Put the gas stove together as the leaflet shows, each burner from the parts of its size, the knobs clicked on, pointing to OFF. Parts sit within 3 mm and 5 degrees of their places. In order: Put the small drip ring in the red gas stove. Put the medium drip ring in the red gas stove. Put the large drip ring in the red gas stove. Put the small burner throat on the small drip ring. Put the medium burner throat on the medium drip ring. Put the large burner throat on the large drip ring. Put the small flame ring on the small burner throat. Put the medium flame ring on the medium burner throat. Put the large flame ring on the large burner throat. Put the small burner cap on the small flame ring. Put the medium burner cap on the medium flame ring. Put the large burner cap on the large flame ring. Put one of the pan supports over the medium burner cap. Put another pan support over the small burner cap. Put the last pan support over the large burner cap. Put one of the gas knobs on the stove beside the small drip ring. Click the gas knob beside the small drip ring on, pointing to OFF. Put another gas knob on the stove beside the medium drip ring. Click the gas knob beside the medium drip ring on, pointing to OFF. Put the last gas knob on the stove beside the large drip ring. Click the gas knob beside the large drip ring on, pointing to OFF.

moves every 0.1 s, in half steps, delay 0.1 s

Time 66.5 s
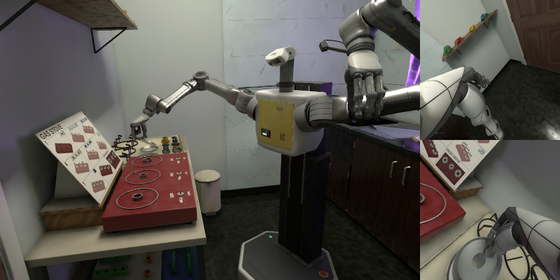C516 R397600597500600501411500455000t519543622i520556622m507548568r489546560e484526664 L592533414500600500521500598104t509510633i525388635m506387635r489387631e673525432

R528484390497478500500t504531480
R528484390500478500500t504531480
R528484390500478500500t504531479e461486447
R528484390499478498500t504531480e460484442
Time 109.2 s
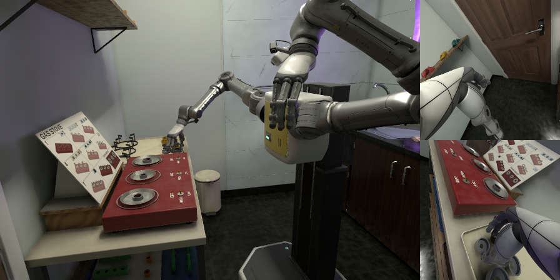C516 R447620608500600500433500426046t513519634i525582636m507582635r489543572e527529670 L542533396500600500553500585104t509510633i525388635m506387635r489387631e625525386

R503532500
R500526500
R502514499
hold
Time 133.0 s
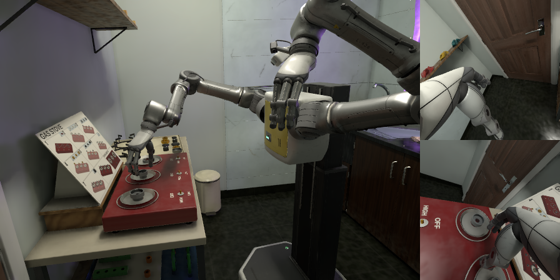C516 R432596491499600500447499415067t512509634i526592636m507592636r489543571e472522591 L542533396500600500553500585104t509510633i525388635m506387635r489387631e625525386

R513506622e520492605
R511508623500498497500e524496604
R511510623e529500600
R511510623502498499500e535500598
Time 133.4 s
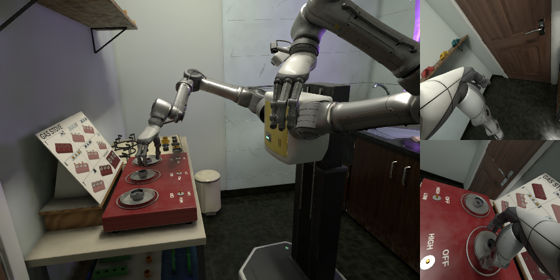C516 R434597515500600500448500415067t512509634i526592636m507592636r489543571e478521614 L542533396500600500553500585104t509510633i525388635m506387635r489387631e625525386

R511510623e542498594
R511510623502498499500e546498590
R511512623e550502588
R511510623e554502584
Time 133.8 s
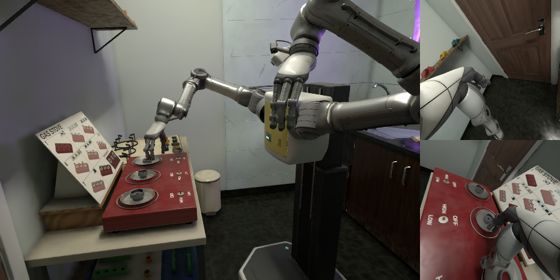C516 R435599536499600500449500414067t512509634i526592636m507592636r489543571e487521633 L542533396500600500553500585104t509510633i525388635m506387635r489387631e625525386

R511512623e558502579
R512510621502498499500e561504572
R512510621e563506568
R512510621500498500500e565506564
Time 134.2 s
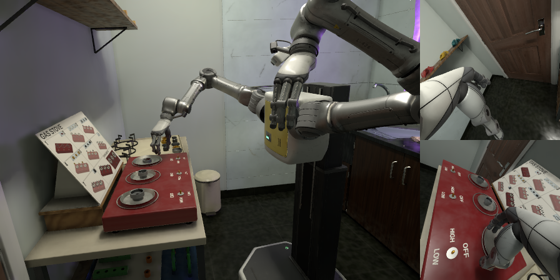C516 R437601561499600500449500414067t512509634i526592636m507592636r489543571e500522649 L542533396500600500553500585104t509510633i525388635m506387635r489387631e625525386

R512508621
R510508622500498497500
R509510620
R511512619502498499500
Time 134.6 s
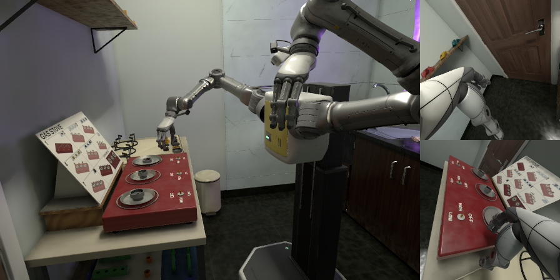C516 R439603585500600499450499413067t512509634i526592636m507592636r489543571e514524661 L542533396500600500553500585104t509510633i525388635m506387635r489387631e625525386

R511514619
R511516619
R511520616502498499500
R511526609
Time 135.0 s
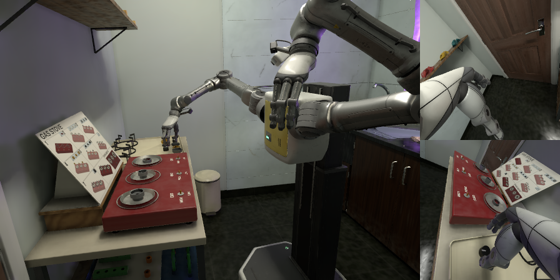C516 R441607610500600500451500413067t512509634i526592636m507592636r489543571e525526668 L542533396500600500553500585104t509510633i525388635m506387635r489387631e625525386

R508530598
R506534580
R505536561
R506536538
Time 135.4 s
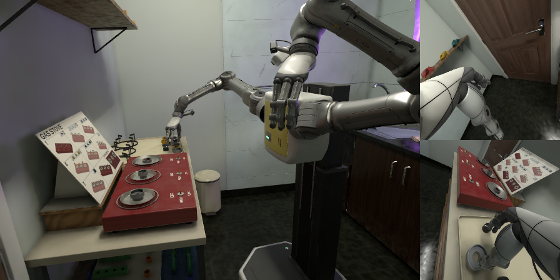C516 R443614627500600500452500413067t512509634i526592636m507592636r489543571e529528670 L542533396500600500553500585104t509510633i525388635m506387635r489387631e625525386

R503532520
R502522506
R501512502e491496494
hold
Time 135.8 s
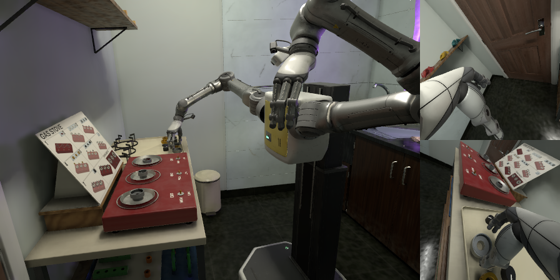C516 R443619629500600500451500413067t512509634i526592636m507592636r489543571e527529670 L542533396500600500553500585104t509510633i525388635m506387635r489387631e625525386

R502498499
hold
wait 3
R503498498
R502498496
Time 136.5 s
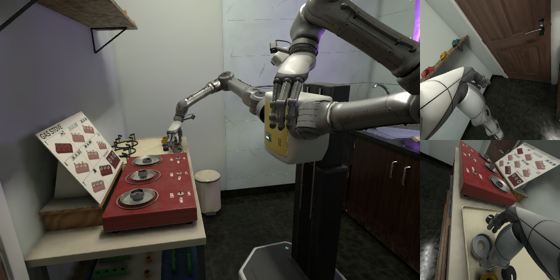C516 R443619629500600500451500413067t512509634i526592636m507592636r489543571e527528670 L542533396500600500553500585104t509510633i525388635m506387635r489387631e625525386

hold
R502498499
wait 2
R503514500
R502528499
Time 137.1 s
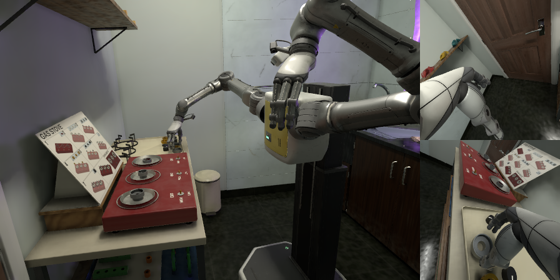C516 R443620629500600500451500413067t512509634i526592636m507592636r489543571e527528669 L542533396500600500553500585104t509510633i525388635m506387635r489387631e625525386

R502532499
R503526500
R503514500
hold
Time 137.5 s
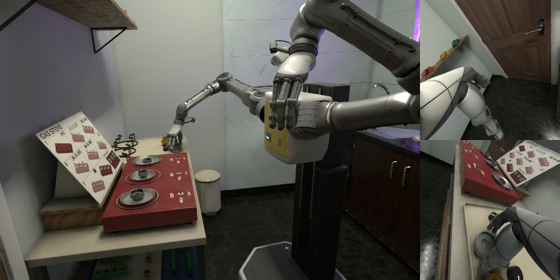C516 R443626629500600500451500413067t512509634i526592636m507592636r489543571e524530669 L542533396500600500553500585104t509510633i525388635m506387635r489387631e625525386

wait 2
Rt500501500i500499500m500498500
Rt501505500i500495500m500495500
hold
Rt501504500i500495500m500495500
